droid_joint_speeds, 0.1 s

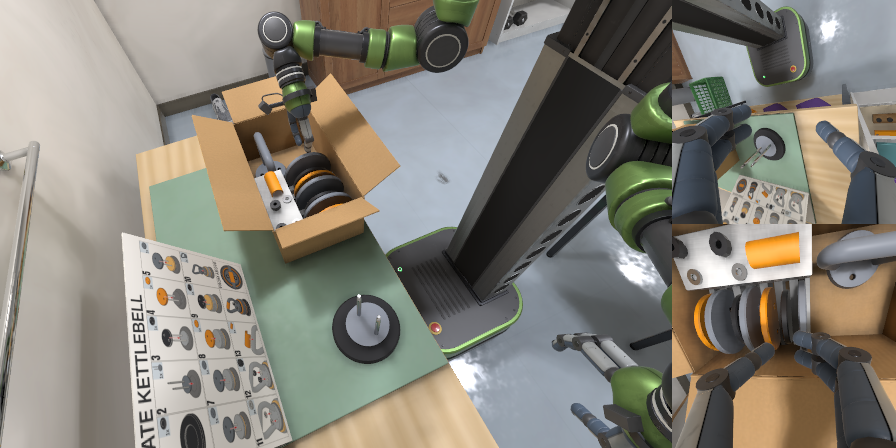R joints 25 -1 100 48 -114 80, 427 -279 213, 1 14 -99, -1 -99 -14, 20, tips 0 -19 145, 12 18 146, -12 18 147. L joints 46 -14 125 -6 -97 -157, 264 390 264, -15 -40 -90, 30 85 -43, 70, tips 0 44 145, 12 -43 147, -12 -43 147. Torso joints 780. Base. Camera 575 333 776, -18 -52 -83, -92 40 -5

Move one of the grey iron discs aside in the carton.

[0.06, 0.04, -0.14, -0.06, -0.03, -0.13, 0.84, 0.000, 0.000, 0.000, 0.000, 0.000, 0.000, 0.000, 0.000, 0.000, 0.01, -0.01, 0.01, 0.01, 0.00, -0.01, 0.44, 0.000, 0.000, 0.000, 0.000, 0.000, 0.000, 0.000, 0.000, 0.000, 0.000, 0.000, 0.000, 0.00]
